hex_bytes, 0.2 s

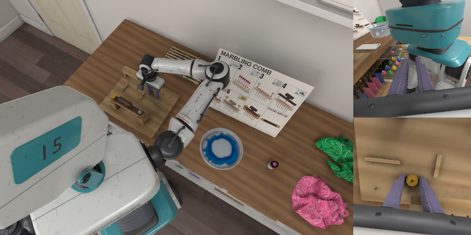R -122 971 548, -1 100 0, -84 -1 54, 34. L -428 899 165, 93 25 -26, -27 -1 -96, 17. Base. Camera 993, 0 92 39, 100 0 0

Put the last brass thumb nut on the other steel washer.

800800800800800800CC0800800800800800800DD1800800800
